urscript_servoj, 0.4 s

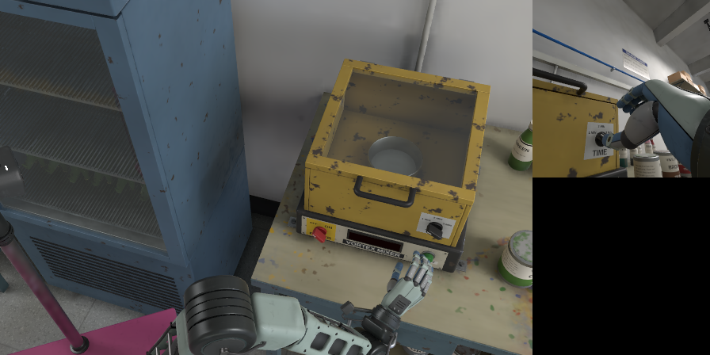R joints 11 22 5 121 -37 -85 56, 906 3 1005, 59 80 -10, 47 -23 85, 46, tips 13 10 105, 18 69 106, 3 69 105, -10 70 102, -23 71 92. Camera 457 -549 2147, 15 60 -78, 96 -29 -4
servoj([0.1897, 0.3897, 0.0842, 2.1120, -0.6384, -1.4859, 0.9799])
rq_move(109)
set_thumb([0.013, 0.010, 0.105])
set_index([0.018, 0.069, 0.106])
set_middle([0.003, 0.069, 0.105])
set_ring([-0.010, 0.070, 0.102])
set_little([-0.023, 0.071, 0.092])

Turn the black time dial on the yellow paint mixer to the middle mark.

servoj([0.1869, 0.5158, 0.1108, 1.9839, -0.6080, -1.5642, 0.9802])
rq_move(108)
set_index([0.018, 0.068, 0.106])
